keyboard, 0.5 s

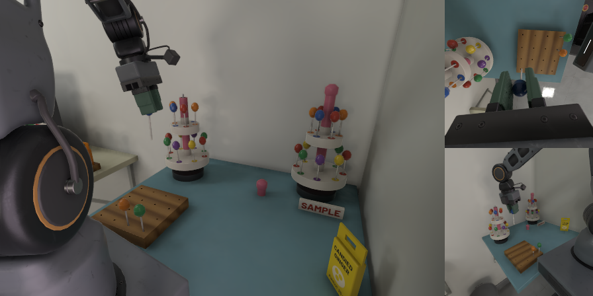R -175 107 557, 23 97 -5, -21 0 -98, 22. Base. Camera 385, 0 36 93, 100 1 0

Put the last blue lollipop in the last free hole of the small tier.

> d75 r76 w96 q6 x6
